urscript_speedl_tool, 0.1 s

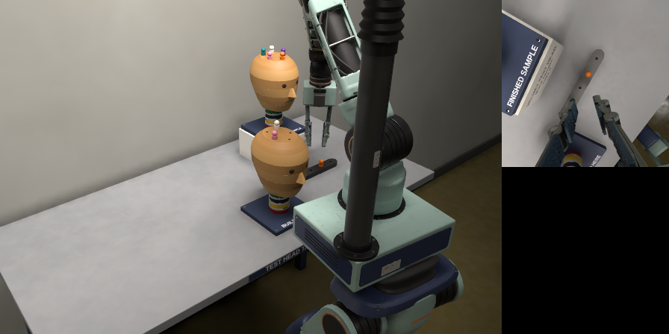R 194 714 1392, -1 100 -1, 99 0 -13, 33. Base. Camera 851, -1 50 86, 100 1 0

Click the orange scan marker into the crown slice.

speedl(in_tool([0.113, 0.055, 0.153, 0.00, 0.01, 0.43]), a=5)
rq_move(195)
set_base([0.000, 0.000, 0.00])
